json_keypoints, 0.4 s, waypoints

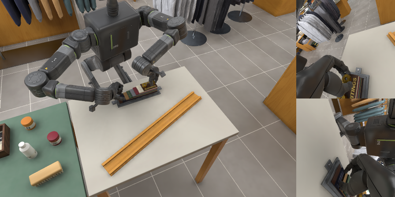R 366 -186 33, 16 60 -78, -96 26 0, 13, tips 14 28 124, 15 67 125, 6 43 73, -10 41 65, -21 40 59. L 419 -5 71, -1 -1 -100, 42 -91 0, 17, tips 17 -30 124, 24 -61 125, 6 -63 125, -10 -43 56, -22 -42 51. Base. Camera 1026 -527 872, -50 40 -76, 63 78 0
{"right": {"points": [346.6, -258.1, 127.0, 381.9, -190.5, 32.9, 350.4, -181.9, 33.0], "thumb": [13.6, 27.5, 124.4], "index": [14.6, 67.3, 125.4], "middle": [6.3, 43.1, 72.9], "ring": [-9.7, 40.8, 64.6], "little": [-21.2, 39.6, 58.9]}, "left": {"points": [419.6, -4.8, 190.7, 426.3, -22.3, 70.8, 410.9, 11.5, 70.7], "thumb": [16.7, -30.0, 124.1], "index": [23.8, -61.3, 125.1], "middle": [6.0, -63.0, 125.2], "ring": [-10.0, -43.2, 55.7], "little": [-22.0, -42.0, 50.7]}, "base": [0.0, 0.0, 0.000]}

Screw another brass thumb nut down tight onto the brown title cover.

{"right": {"points": [346.7, -257.1, 123.0, 382.2, -190.2, 28.5, 350.8, -181.6, 28.4], "thumb": [14.8, 27.4, 124.3], "index": [15.0, 66.0, 124.7], "middle": [6.0, 43.2, 72.4], "ring": [-9.8, 40.8, 63.9], "little": [-20.9, 39.6, 59.1]}, "left": {"points": [418.5, -7.1, 190.9, 421.9, -17.0, 70.8, 413.5, 3.1, 70.9], "thumb": [15.1, -45.1, 119.6], "index": [22.7, -54.9, 123.3], "middle": [6.0, -55.1, 121.8], "ring": [-9.9, -42.8, 55.7], "little": [-21.4, -41.5, 51.0]}, "base": [-0.2, 0.0, 0.000]}
